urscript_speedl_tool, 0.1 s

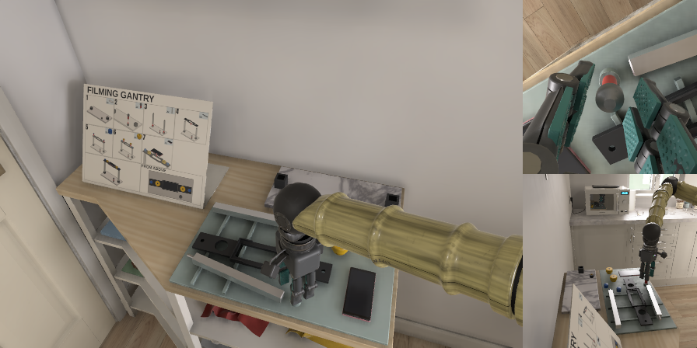R 41 687 431, 0 100 0, -43 0 90, 40. Camera 765, -3 66 75, 100 5 0

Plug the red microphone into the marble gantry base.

speedl(in_tool([0.002, -0.002, 0.037, 0.00, 0.00, 0.00]), a=5)
rq_move(164)
